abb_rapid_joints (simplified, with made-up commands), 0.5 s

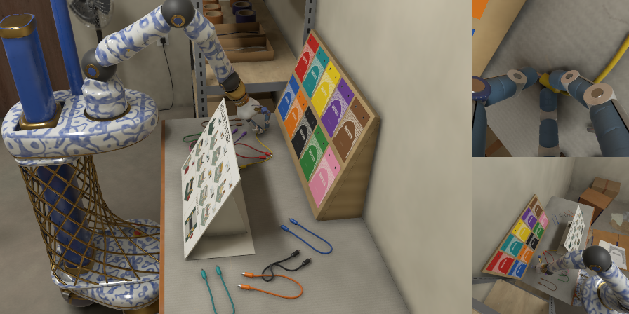R joints 19 50 24 111 52 -12 109, 609 23 20, 49 8 -87, -86 -15 -49, 13, tips 0 -23 146, 8 2 149, -12 4 149. Torso joints 583. Base. Camera 328 -1496 963, 10 81 -57, 99 -12 -1
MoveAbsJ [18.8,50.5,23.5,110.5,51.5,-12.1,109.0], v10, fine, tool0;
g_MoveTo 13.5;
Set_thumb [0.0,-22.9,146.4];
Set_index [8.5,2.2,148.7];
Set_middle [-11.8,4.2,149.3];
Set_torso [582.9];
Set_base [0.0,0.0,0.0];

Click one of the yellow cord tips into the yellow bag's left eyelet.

MoveAbsJ [18.9,51.1,23.6,110.0,51.0,-12.0,108.8], v10, fine, tool0;
g_MoveTo 26.9;
Set_thumb [0.0,-18.9,146.4];
Set_index [19.0,9.7,147.3];
Set_middle [-23.5,11.3,149.5];
Set_base [0.1,0.0,0.0];
